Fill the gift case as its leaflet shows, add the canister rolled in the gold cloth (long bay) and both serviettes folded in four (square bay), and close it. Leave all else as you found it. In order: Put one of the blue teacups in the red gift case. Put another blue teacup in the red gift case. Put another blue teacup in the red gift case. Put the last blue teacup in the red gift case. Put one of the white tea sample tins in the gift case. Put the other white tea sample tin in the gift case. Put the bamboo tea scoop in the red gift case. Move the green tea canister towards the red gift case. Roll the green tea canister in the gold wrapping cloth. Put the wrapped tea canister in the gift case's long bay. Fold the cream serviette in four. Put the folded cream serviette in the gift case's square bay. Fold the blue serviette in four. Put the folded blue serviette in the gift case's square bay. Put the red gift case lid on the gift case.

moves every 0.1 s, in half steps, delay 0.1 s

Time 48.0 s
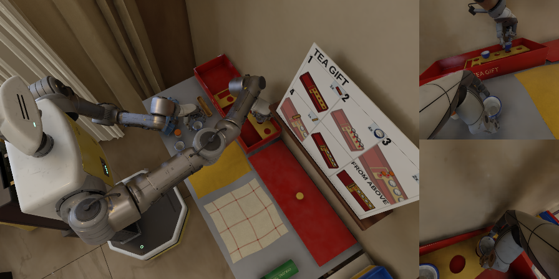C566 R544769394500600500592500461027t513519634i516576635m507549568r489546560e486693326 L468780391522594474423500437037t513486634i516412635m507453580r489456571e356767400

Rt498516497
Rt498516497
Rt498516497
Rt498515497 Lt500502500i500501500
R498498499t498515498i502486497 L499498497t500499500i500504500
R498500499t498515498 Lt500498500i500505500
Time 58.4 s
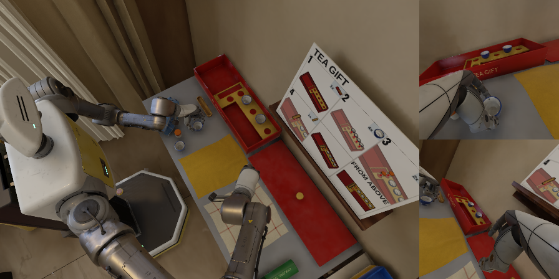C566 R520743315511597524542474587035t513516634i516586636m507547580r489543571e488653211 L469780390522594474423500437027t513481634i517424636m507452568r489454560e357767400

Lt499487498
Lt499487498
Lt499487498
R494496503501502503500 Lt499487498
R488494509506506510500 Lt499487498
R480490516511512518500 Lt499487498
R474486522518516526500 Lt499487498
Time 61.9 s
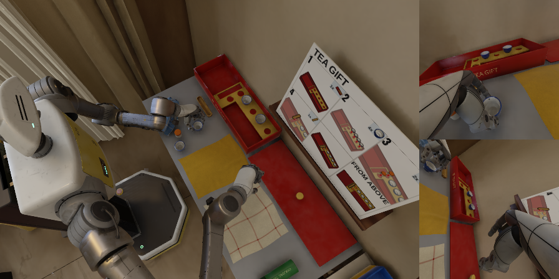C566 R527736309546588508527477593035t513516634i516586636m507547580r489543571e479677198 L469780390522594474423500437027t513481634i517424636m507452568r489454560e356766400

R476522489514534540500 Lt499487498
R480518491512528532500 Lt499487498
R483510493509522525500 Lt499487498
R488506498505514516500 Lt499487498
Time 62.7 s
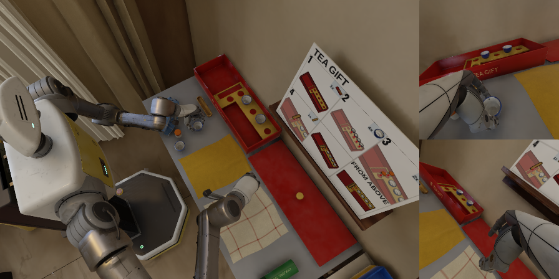C566 R520743306511599513564483575035t513516634i516586636m507547580r489543571e478678196 L469780390522594474423500437027t513481634i517424636m507452568r489454560e356767400

Lt499487498
Lt499487498
Lt499487498
R498498499 Lt499487498
Lt499487498
Lt499487498
Lt499487498
Lt499487498
Lt499487498
L499486502t499487498
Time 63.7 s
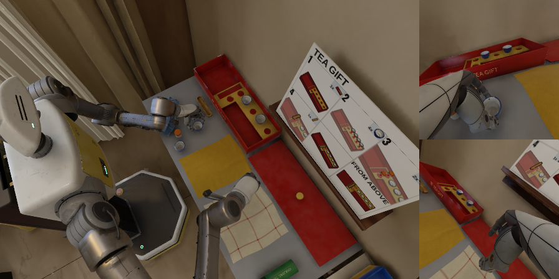C566 R520743306511599513564483575035t513516634i516586636m507547580r489543571e477678196 L469780390522594474423500437027t513481634i517424636m507452568r489454560e356767400

L502468501t499487498
L504448500t499487498
L507432499t499487498
L507426499t499487498
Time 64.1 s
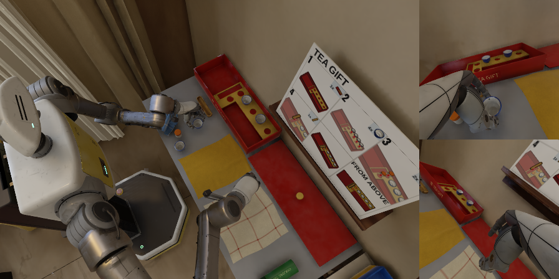C566 R520743306511599513564483575035t513516634i516586636m507547580r489543571e477678196 L470772390522594474423500437027t513481634i517424636m507452568r489454560e360766400

L511426501t499487498e561490518
L528442495500494500500t499487498e571488508
L551462487500486500500t499487498e582488489
L565480482500482500500t499487498e581478495
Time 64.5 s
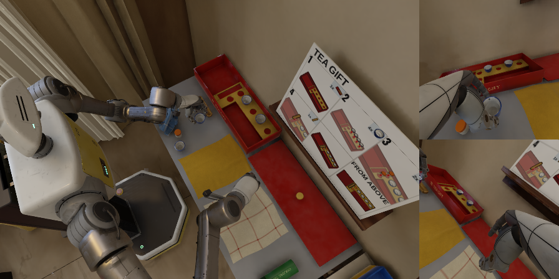C566 R520743306511599513564483575035t513516634i516586636m507547580r489543571e477678196 L475759389523594474425500434027t513481634i517424636m507452568r489454560e372764403

L569492479500480500500t499487498e576474504
L570498482500480500500t499487498e572468511
L570498482500480500500t499487498e573462518
L569496484501480498500t499487498e573454520
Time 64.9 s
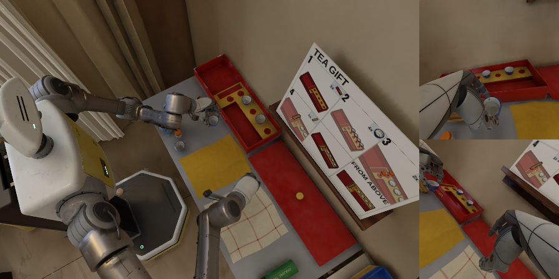C566 R520743306511599513564483575035t513516634i516586636m507547580r489543571e477678196 L490757385526594478435500424027t513481634i517424636m507452568r489454560e389759402

L568498481501480498500t499487498e574450519
L568498481498480499500t499487498e575448514
L570498482498480499500t499487498e576444508
L570496482501482498500t499487498e574444498
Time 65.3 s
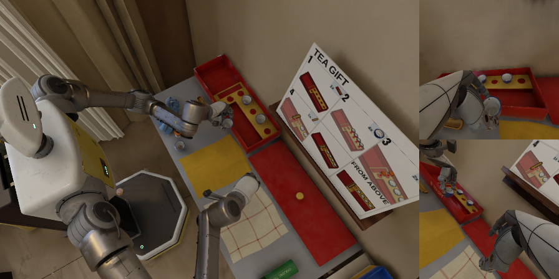C566 R520743306511599513564483575035t513516634i516586636m507547580r489543571e477678196 L506758381529594482448500415027t513481634i517424636m507452568r489454560e405748406

L570496482501482498500t499487498i502513497e568452476
L567498483498480499500t499487498e564462456
L568498485498480499500t498487498i501513497
R497498501 L570504493499486497500t499487498
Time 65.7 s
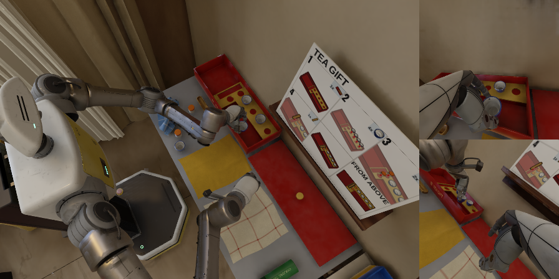C566 R520743306511599513564483575035t513516634i516586636m507547580r489543571e477678196 L522758377531594486461500408027t513481634i517424635m507452568r489454560e420738401

L569512504501492498500t499487498
L568518513501494498500t499487498
L566518517499494497500t499487498
L563524515t499487498e545448473
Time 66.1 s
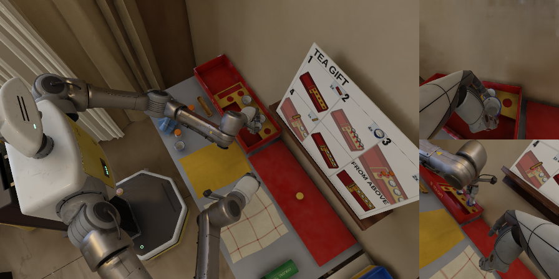C566 R520743306511599513564483575035t513516634i516586636m507547580r489543571e477678196 L538761378532594489467500405027t513481634i516424635m507452568r489454560e430730392

L560530511499498497500t499487498e546438475
L543530510501498498500t499487498e536448477
L520528505t499487498e521470479
L506518501t499487498e509486489
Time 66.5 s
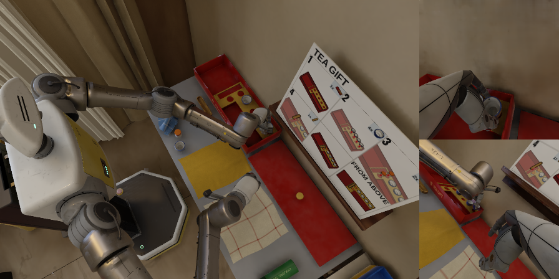C566 R520743306511599513564483575035t513516634i516586636m507547580r489543571e477678196 L550768380532594490470501405027t513481634i516424635m507452568r489454560e439718386

L497506501t499487498
L495500502498500499500t499487498
Lt499487498
Lt499487498
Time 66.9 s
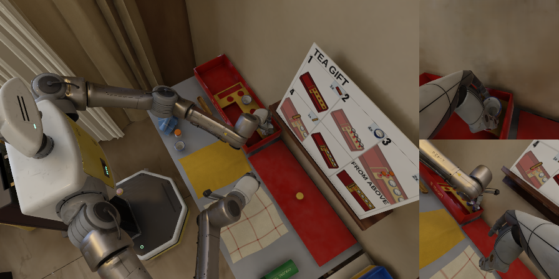C566 R520743306511599513564483575035t513516634i516586636m507547580r489543571e477678196 L550769381533594490470500405027t513481634i516424635m507452568r489454560e439718386

Lt499487498
Lt499487498
Lt499487498
Lt499487498
Lt499487498
Lt499487498
Lt499487498
Lt499487498
L496500500t499487498
L497502501t499487498e506490497
Lt498487498e507486499
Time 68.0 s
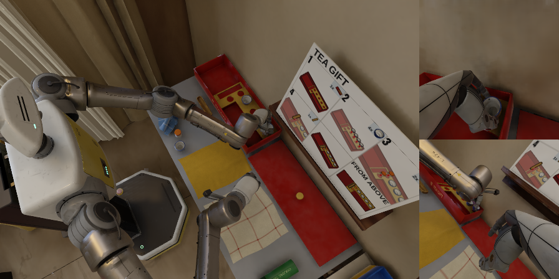C566 R520743306511599513564483575035t513516634i516586636m507547580r489543571e477678196 L550770380533594489470500405027t513481634i516424635m507452568r489454560e439718386

L497500501t498487498
L496502500t498487498e505490496
L496502500t498487498e505488498
L497500501t498487498e505490498
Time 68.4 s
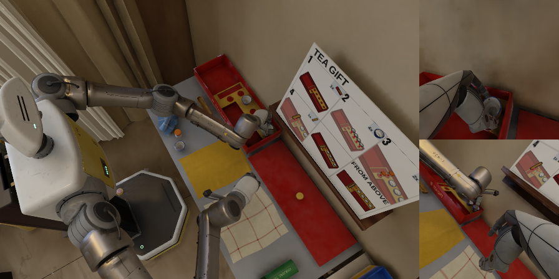C566 R520743306511599513564483575035t513516634i516586636m507547580r489543571e477678196 L550771380533594489470500405027t513481634i516424635m507452568r489454560e440716387

L497500501t498487498e505492496
L495500502t498487498
L495502502t498487498
Lt498487498
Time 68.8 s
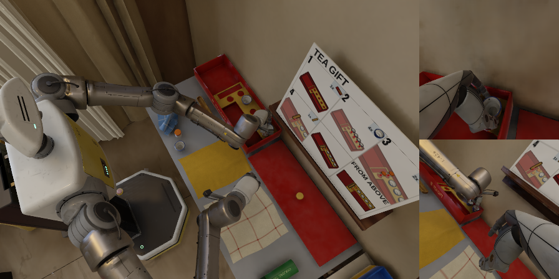C566 R520743306511599513564483575035t513516634i516586636m507547580r489543571e477678196 L551772380533594490469500405027t513481634i516424635m507452568r489454560e440715388

L496502500t498487498
L496500500t498487498
Lt498487498
Lt498487498
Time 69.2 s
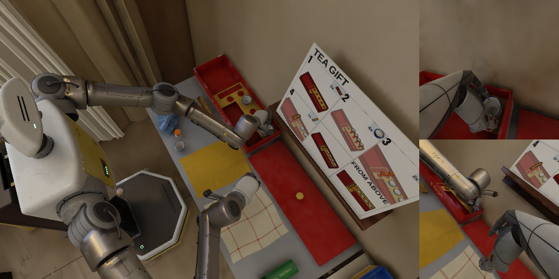C566 R520743306511599513564483575035t513516634i516586636m507547580r489543571e477678196 L550772380533594490470500405027t513481634i516424635m507452568r489454560e440715387

Lt498487498
Lt499492499i501508498
Lt500499500i500501500
Lt500501500i500499500
hold
Lt500501500i500499500
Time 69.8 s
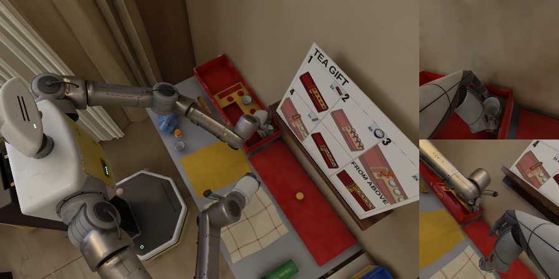C566 R520743306511599513564483575035t513516634i516586636m507547580r489543571e477678196 L550772380533594489470500405029t513482634i516422636m507452568r489454560e440715387

Lt500501500
Lt499504500i500497500
hold
Lt500502500
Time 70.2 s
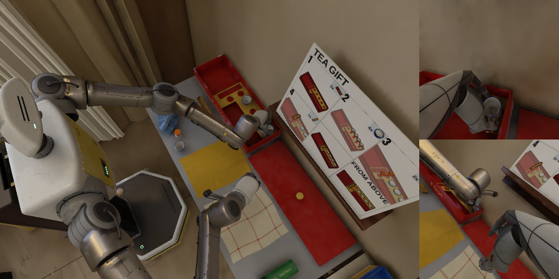C566 R520743306511599513564483575035t513516634i516586636m507547580r489543571e477678196 L550772380533594489469500405033t513485634i516420636m507452568r489454560e440715387

Lt500499500i500497500m500501504r500501503
Lt500497500m500501507r500502506
Lm500502508r500503507
Li500499500m500500507r500502507
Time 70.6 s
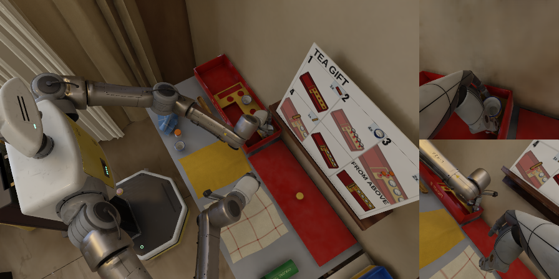C566 R520743306511599513564483575035t513516634i516586636m507547580r489543571e477678196 L550772380533594489469500405033t513484634i516417635m507453573r489455565e440715387

Lt500499500m500500505
Lr500500503
Lm500500502
hold
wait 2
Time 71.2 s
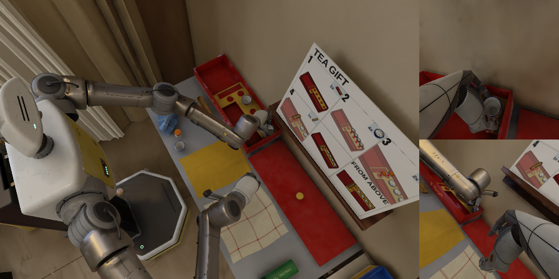C566 R520743306511599513564483575035t513516634i516586636m507547580r489543571e477678196 L550772381533594489469500405032t513483634i516416635m507453580r489457571e440715387

hold
hold
L496496503
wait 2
L496488500
L495478502
L495468502
L492464502
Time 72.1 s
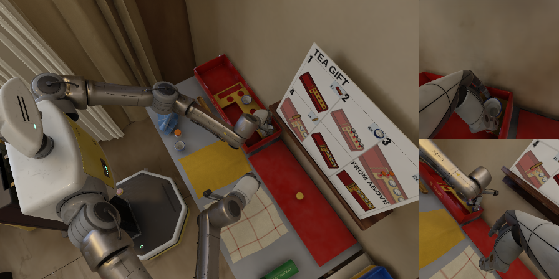C566 R520743306511599513564483575035t513516634i516586636m507547580r489543571e477678196 L550770381533594489469500405032t513483634i516416635m507453580r489457571e440715389

L493468501
L495474502
hold
hold
